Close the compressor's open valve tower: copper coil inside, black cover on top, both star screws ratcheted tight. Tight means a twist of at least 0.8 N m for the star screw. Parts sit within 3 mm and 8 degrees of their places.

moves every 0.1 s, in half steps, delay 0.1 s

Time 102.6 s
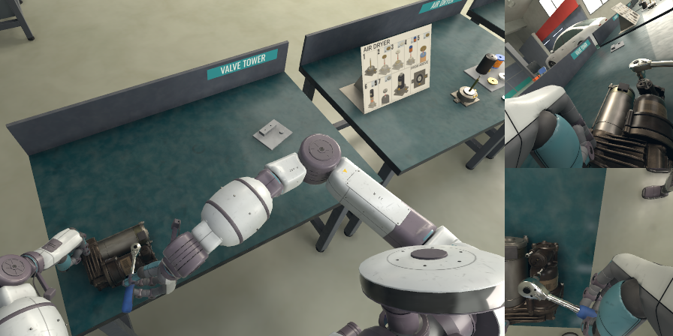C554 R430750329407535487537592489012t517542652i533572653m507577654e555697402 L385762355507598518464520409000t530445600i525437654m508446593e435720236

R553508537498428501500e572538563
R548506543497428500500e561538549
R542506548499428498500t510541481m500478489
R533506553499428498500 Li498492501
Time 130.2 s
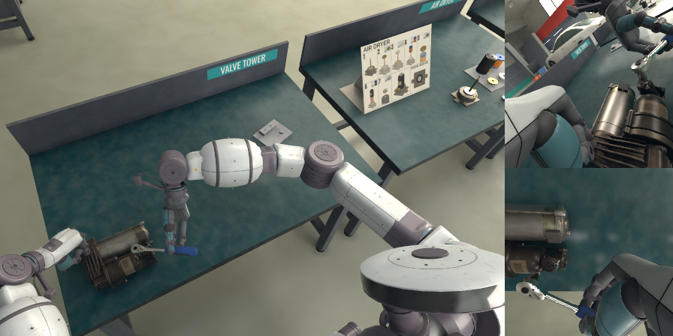C554 R453751354494536407517592534012t521542652i532572654m510577654e562713409 L385762356507598518464519409000t530446600i525438654m508446593e435720237

R479508430497582497500
R471508436497580497500 Li498492501
R460508442496578495500
R454508450496574495500
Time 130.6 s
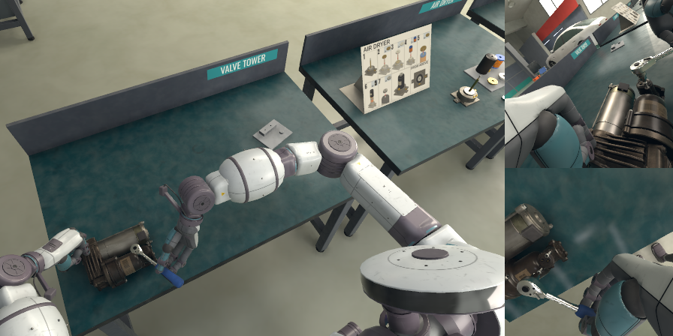C554 R447750339442535426532593519012t521542652i532573654m509576654e574711417 L385762355507598518464520409000t530446600i525437654m508446593e435720236

R449510457497570497500
R445510465497568497500
R440508471496568495500e440442446
R438508478496568495500e429490439
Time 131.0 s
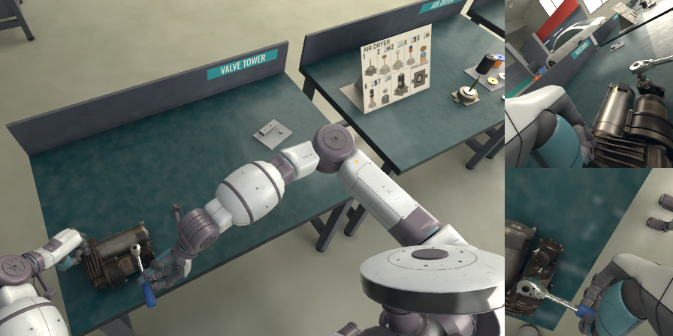C554 R436750331413534464537593500012t521542652i532573654m509576654e566697411 L385762355507598518464520409000t530445600i525437654m508446593e435720236

R439510485497564497500e432530442
R444510494496556498500 L495544504
R477510503496520498500
R516508513496478498500
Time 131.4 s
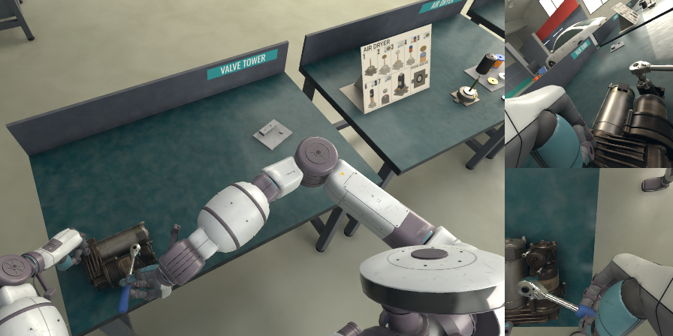C554 R425750328406534501534593485012t522542652i532573654m510577654e552697399 L385762355507598518464520409000t530445600i525437655m508446593e435720236

R546508524496448498500 L497542505
R552508532496436498500
R552510538496432498500 Li499493501
R548510546497430500500e563542552
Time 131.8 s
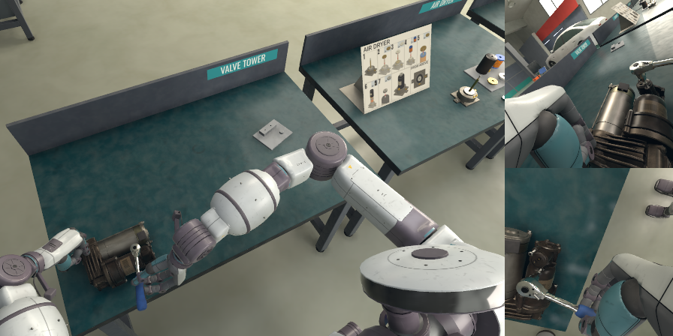C554 R436750330412535467538593499012t522542652i532573654m510577654e562702408 L385762355507598518464520409000t530445600i525437654m508446593e435720236

R543510553497430500500e553540539
R534508557497432497500
R528510562497430497500
R523510572497424497500t514543478i498483493
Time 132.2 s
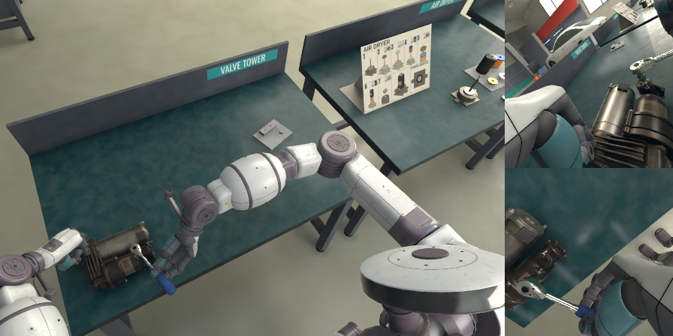C554 R447750338440536429534593517012t522542652i532573654m510577654e573710416 L385762355507598518464519409000t530445600i525437654m508446593e435720236

R515510578497420497500 L495544504
R503510580497420497500
R492512579497420497500
R484512572499426498500e409476430
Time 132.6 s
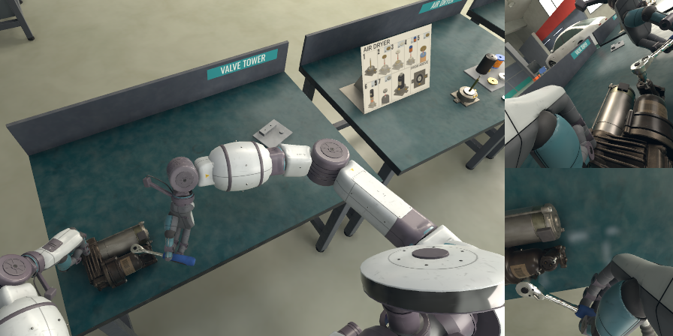C554 R453751353489535407519593533012t521542652i533572654m510577654e568716413 L385762355507598518464519409000t530445600i525438654m508446593e435720236

R478510562500436497500e407466418
R483506532e448476449
R495506491500512497500e514498514
R505508462500548497500e566512562
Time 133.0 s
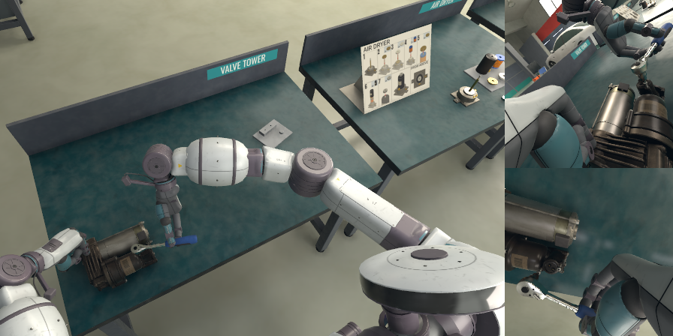C554 R452751361521535409507592537012t521542652i533572654m509577654e553711400 L385762355507598518464520409000t530445600i525437654m508446593e435720237

R506510444499570498500e588516576 L497542505
R498508432497578497500e580508563
R486506429497582497500
R474506431497582497500 L496544501
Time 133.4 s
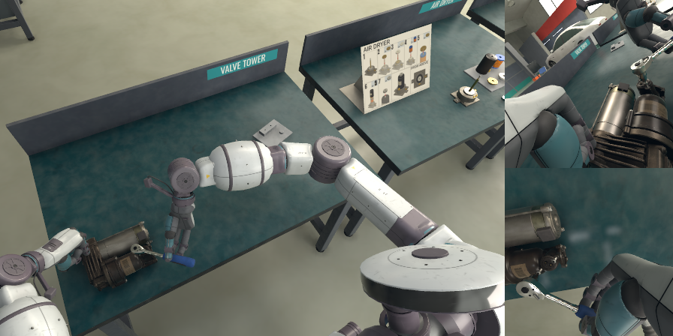C554 R452751348474535410523593529012t521542652i533572654m509577654e569713414 L385762355507598518464519409000t530445600i525438654m508446593e435720236

R466508437497580497500
R458506446496574495500 L495544504
R454506453496570495500
R449510459497570497500e453424461
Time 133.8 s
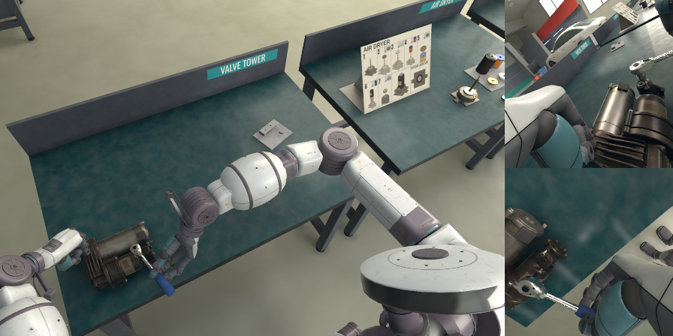C554 R444750335430534438535593512012t522542652i533572654m509577654e573706416 L385762355507598518464520409000t530445600i525437654m508446593e435720236

R444510466497568497500
R439510473497568497500e433460441
R438508481496566495500e432512442 Li499493501
R440510490497562497500e432536442
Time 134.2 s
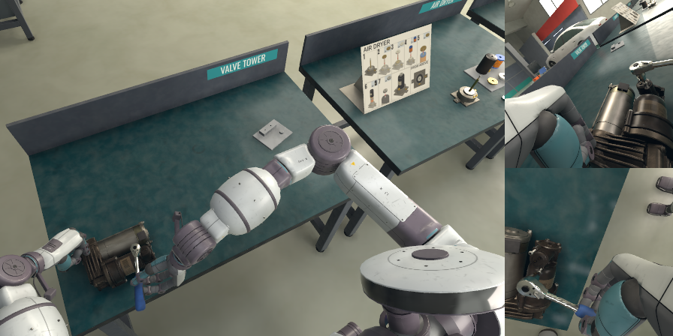C554 R432751329408534479536593494012t522542652i533572654m509577654e562693407 L385762355507598518464520409000t530445600i525437655m508446593e435720236

R456508497496544498500e450546458
R492510506496504498500e499552506
R530506517496464498500e544546547 Li499494501
R551508528496440498500 L497542505
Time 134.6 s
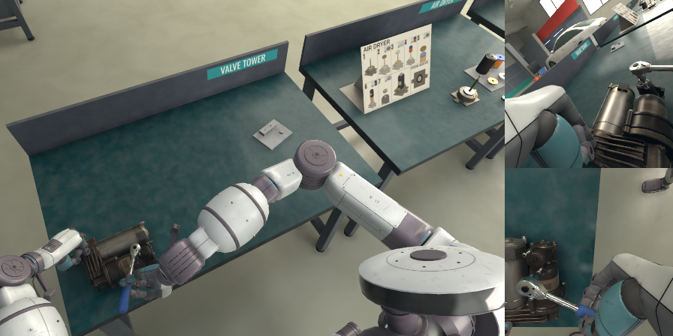C554 R427751329406535494535593487012t522542652i533572654m510577654e553701399 L385762355507598519464520409000t530445600i525437655m508446593e435720236

R555510535497432500500e576534567
R551510543497428500500e571532558
R545508549497428497500
R541510557497428497500
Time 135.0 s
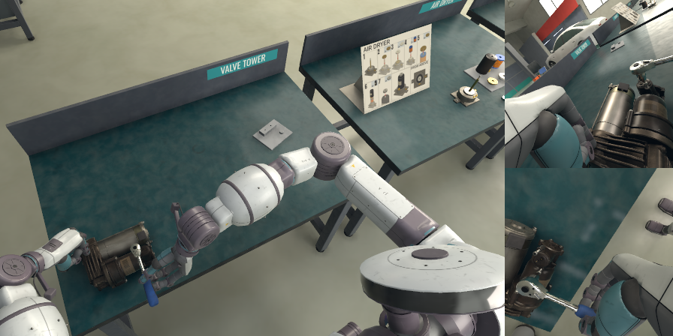C554 R440751333420535451537593506012t522542652i533572654m509577654e567707412 L385762355507598518464520409000t530445600i525437654m508446593e435720236

R535510565496426498500
R528508572496422498500
R517508577497420497500
R507512575499422498500
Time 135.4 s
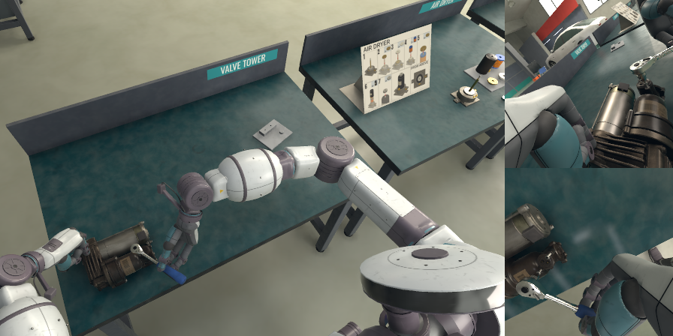C554 R450751344458535416529593525012t521542652i533572654m509577654e573717417 L385762355507598518464519409000t530445600i525438654m508446593e435720236

R497510575499424498500
R487510573499426496500e420466437
R479508563499434496500e414442426
R477506550500446497500e418440422
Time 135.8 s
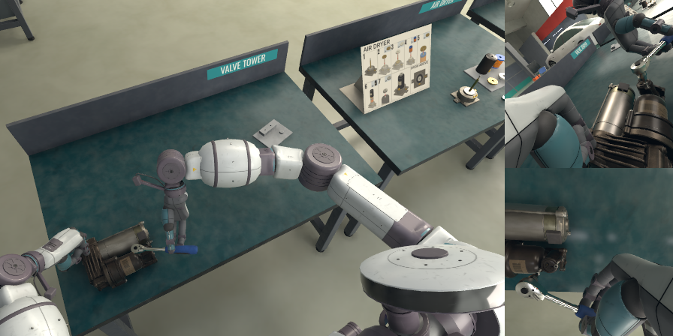C554 R453751358509535407512593536012t521542652i533572654m509577654e561716408 L385762356507598518464519409000t530445600i525438654m508446593e435720236

R483506532502468499500e446462446 Li498492501
Re477484478
R492508506500498497500
hold
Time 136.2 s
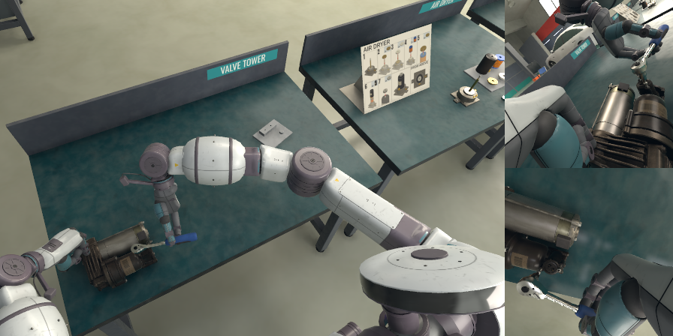C554 R452751363526535410504593538012t521542652i533572654m509577654e551707398 L385762355507598518464519409000t530445600i525437654m508446593e435720236

R493508504
R494508499500504497500
R500508484500522497500
R506508467500542497500
